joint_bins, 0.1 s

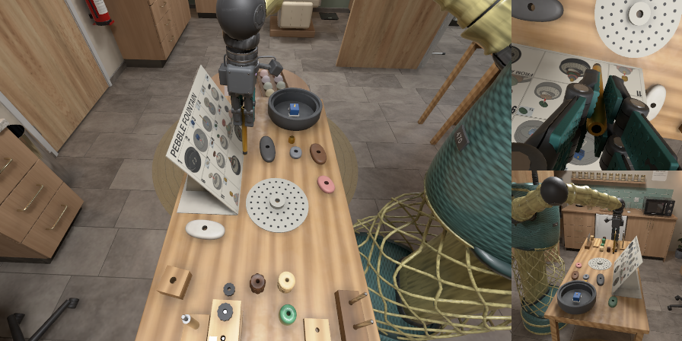R joints 113 22 72 103 109 77 -116, 684 59 1081, 0 1 -100, -20 98 0, 8. Torso joints 680. Base. Camera 504 504 1458, 20 -60 -78, -95 -33 1

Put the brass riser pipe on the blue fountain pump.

129 137 126 134 126 128 126 0 128 128 128 128
